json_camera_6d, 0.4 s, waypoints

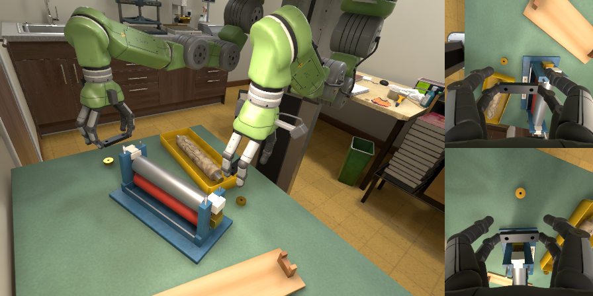R -301 -34 635, -7 85 52, 57 -40 72, 84, tips 18 -50 147, 18 50 147, -18 42 149, -18 -41 148. L 51 37 506, -15 81 57, -57 40 -72, 84, tips 18 50 146, 18 -50 147, -18 -42 149, -18 41 149. Base. Camera 1336, 11 -83 -54
{"right": {"position": [-0.301, -0.034, 0.635], "rotation": [-0.817, -0.350, 0.459, 0.573, -0.396, 0.718], "gripper": 0.084, "thumb": [0.018, -0.050, 0.147], "index": [0.018, 0.050, 0.147], "middle": [-0.018, 0.042, 0.149], "ring": [-0.018, -0.041, 0.148]}, "left": {"position": [0.051, 0.037, 0.506], "rotation": [0.805, 0.434, -0.405, -0.575, 0.398, -0.715], "gripper": 0.084, "thumb": [0.018, 0.050, 0.146], "index": [0.018, -0.050, 0.147], "middle": [-0.018, -0.042, 0.149], "ring": [-0.018, 0.041, 0.149]}, "base": [0.000, 0.000, 0.000]}

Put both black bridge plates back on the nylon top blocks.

{"right": {"position": [-0.254, -0.044, 0.586], "rotation": [-0.817, -0.347, 0.460, 0.573, -0.399, 0.716], "gripper": 0.084, "thumb": [0.018, -0.050, 0.147], "index": [0.018, 0.050, 0.147], "middle": [-0.018, 0.024, 0.147], "ring": [-0.018, -0.022, 0.146]}, "left": {"position": [0.010, 0.052, 0.452], "rotation": [0.810, 0.431, -0.398, -0.566, 0.397, -0.722], "gripper": 0.084, "thumb": [0.018, 0.050, 0.147], "index": [0.018, -0.050, 0.147], "middle": [-0.018, -0.025, 0.147], "ring": [-0.018, 0.025, 0.147]}, "base": [0.000, 0.000, 0.000]}
